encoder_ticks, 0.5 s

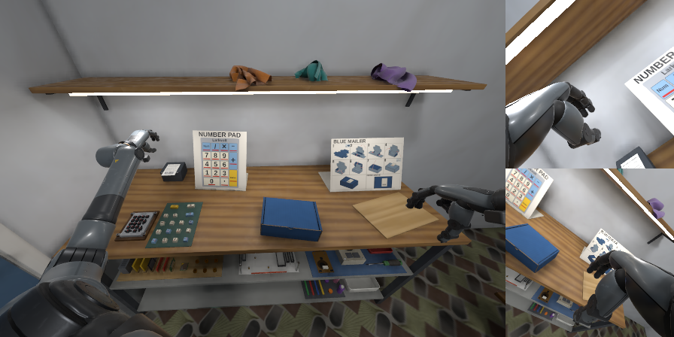R joints 74 102 -70 132 81 -45 35, 548 -250 1196, 7 3 -100, 93 37 8, 75, tips 16 1 124, 28 92 125, 6 92 125, -13 40 66. L joints 7 51 29 79 48 -28 -8, 586 743 1172, 65 29 -70, -65 -26 -71, 33, tips 17 -22 124, 26 -71 124, 6 -72 125, -13 -40 66. Torso joints 765. Base. Head 24 36. Camera 130 36 1537, 74 33 -58, 41 -91 0
2888,3213,1249,3545,2965,1541,2446,75,16,1,124,28,92,125,6,92,125,-13,40,66,2129,2627,2381,2949,2597,1725,1959,33,17,-22,124,26,-71,124,6,-72,125,-13,-40,66,765,0,0,2048,2322,2452

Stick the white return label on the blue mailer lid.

2888,3212,1248,3544,2963,1541,2447,75,17,2,124,28,92,125,6,92,125,-13,41,66,2149,2608,2408,2893,2619,1770,1894,34,17,-22,124,26,-71,124,6,-72,125,-13,-40,66,766,0,0,2048,2321,2453
